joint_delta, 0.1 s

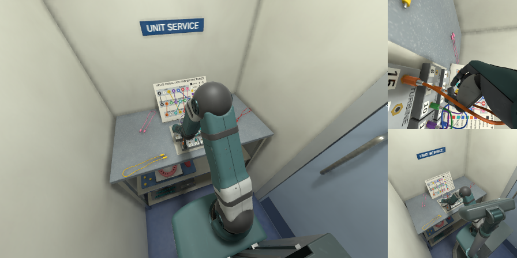R joints -5 29 126 -30 -55, 613 31 83, 50 -45 -74, 70 72 4, 0, tips 17 36 107, 19 56 108, 6 43 73. Torso joints 639. Base. Head -19 47. Camera 15 147 740, 65 -22 -73, -32 -95 0

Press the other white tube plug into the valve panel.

R500500500500500511t500493499i498509500m500500500 B500500500
